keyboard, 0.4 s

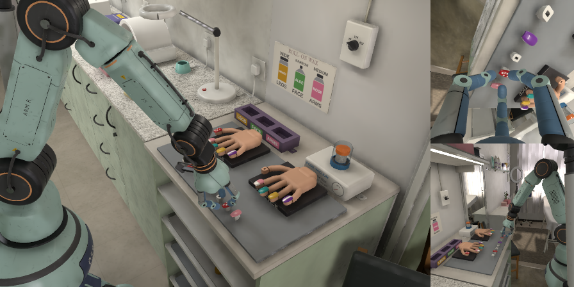R 15 679 703, 28 95 18, 79 -33 51, 26, tips 0 -21 147, 18 10 146, -18 10 147. Base. Camera 1619, 0 58 82, 100 1 0

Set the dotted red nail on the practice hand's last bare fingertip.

> d4 f20 w4
